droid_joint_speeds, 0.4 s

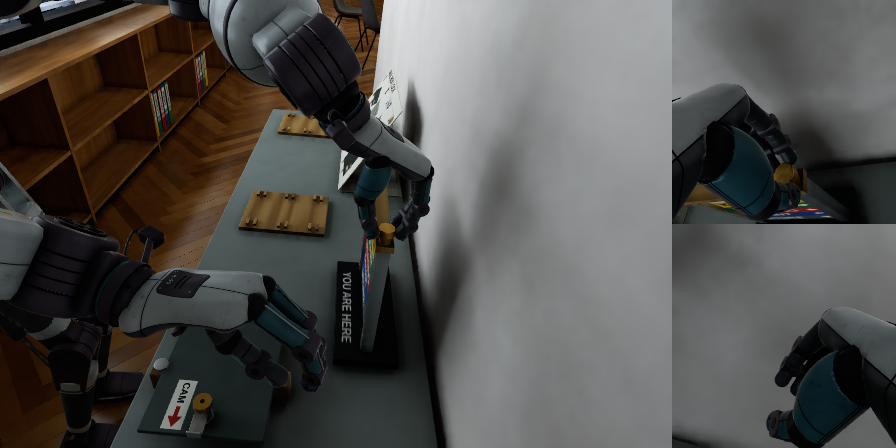R joints 15 105 -40 122 -24 -56 133, 579 -624 275, 59 -27 -76, 69 -32 65, 29, tips 21 33 153, 30 83 154, 6 83 155. L joints 104 -23 -94 51 55 -84 87, 733 -421 306, -1 0 -100, -99 -17 1, 21, tips 22 -37 154, 34 -78 155, 9 -80 154. Torso joints 533. Base. Camera 554 -896 663, 17 79 -58, 98 -16 7

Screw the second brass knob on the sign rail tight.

[0.00, 0.00, 0.00, 0.00, 0.00, 0.00, 0.00, 0.76, 0.000, 0.000, 0.000, 0.000, 0.000, 0.000, 0.000, 0.000, 0.000, 0.00, 0.00, 0.00, 0.00, 0.00, 0.00, 0.00, 1.00, 0.005, -0.059, -0.021, -0.004, 0.030, -0.010, -0.002, 0.028, -0.012, 0.000, 0.000, 0.000, 0.000]
